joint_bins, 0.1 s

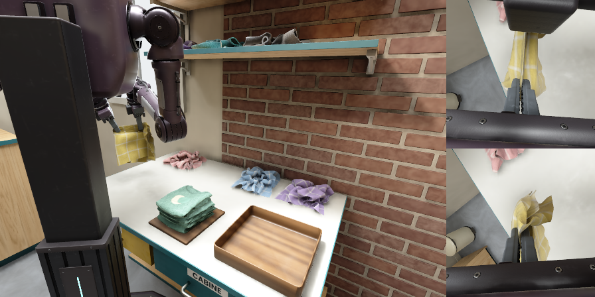R joints 6 2 -30 111 -12 -102 -71, 451 -40 275, 25 0 -97, -89 -38 -23, 3. L joints 49 44 -70 122 -67 -42 76, 412 54 274, 35 -29 -89, -90 -37 -23, 3. Torso joints 944. Base. Camera -656 -317 530, 94 -11 -32, -11 -99 1

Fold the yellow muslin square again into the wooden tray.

131 130 125 128 132 127 135 8 132 128 129 125 127 134 117 8 128 128 128 128
